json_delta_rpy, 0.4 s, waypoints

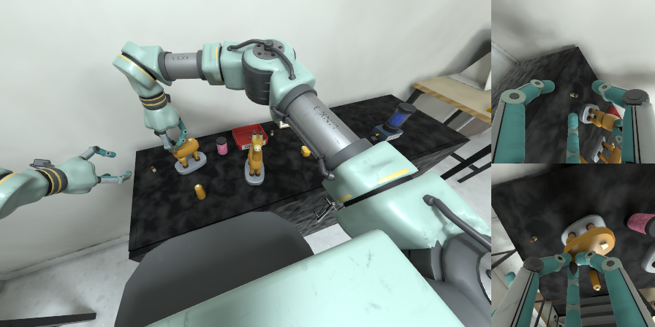R 543 68 119, 0 1 -100, -66 -75 -1, 8, tips 0 -11 145, 11 6 145, -10 6 145. L 530 260 91, 66 -34 -67, 69 -8 72, 67, tips 0 42 147, 35 -21 146, -36 -21 146. Base. Camera 95 -23 506, 60 -21 -77, -33 -95 0

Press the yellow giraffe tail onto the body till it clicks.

{"right": {"position": {"x": 0.5, "y": -0.1, "z": 0.0}, "rotation": {"roll": -0.6, "pitch": 0.1, "yaw": 0.0}, "grip": 0.00, "thumb": {"thumb_x": 0.0, "thumb_y": 5.3, "thumb_z": -2.0}, "index": {"index_x": -7.0, "index_y": -3.7, "index_z": -3.3}, "middle": {"middle_x": 8.0, "middle_y": -4.4, "middle_z": -3.7}}, "left": {"position": {"x": 1.3, "y": 0.8, "z": -1.0}, "rotation": {"roll": -0.2, "pitch": -0.1, "yaw": -0.1}, "thumb": {"thumb_x": 0.0, "thumb_y": -1.4, "thumb_z": -0.5}, "index": {"index_x": 0.0, "index_y": 0.1, "index_z": 0.0}, "middle": {"middle_x": 0.4, "middle_y": 0.5, "middle_z": 0.0}}, "base": {"forward": 0.3, "left": 0.2, "turn_left": 0.0}}
